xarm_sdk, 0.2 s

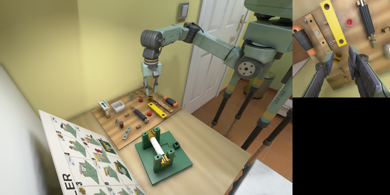R 705 -98 120, 1 0 -100, 100 -6 1, 30. Base. Camera 895 455 532, -22 -75 -62, -96 29 -1
arm.set_servo_cartesian([705.0, -97.8, 119.7, 179.7, -0.2, 86.7])
arm.set_gripper_position(211)
base.move(0.0, 0.0, 0.0)

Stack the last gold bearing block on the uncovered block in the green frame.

arm.set_servo_cartesian([694.2, -132.4, 111.0, 180.2, 0.0, 72.0])
base.move(0.0, -0.1, 0.0)
